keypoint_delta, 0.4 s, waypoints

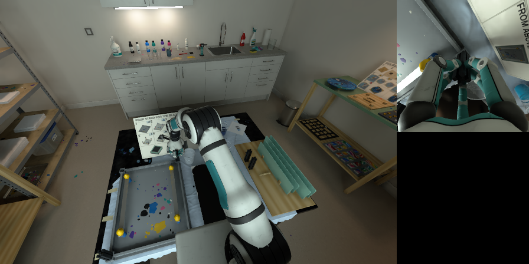R -143 814 629, -2 100 0, 98 2 21, 19, tips 0 -19 146, 17 -5 146, 10 14 145, -10 14 145, -16 -6 145. Base. Camera 914, 0 70 72, 100 0 0

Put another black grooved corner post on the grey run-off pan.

R500505500515500503485500496t500526483i464509471m491472481r509473482l532508475 B500500500
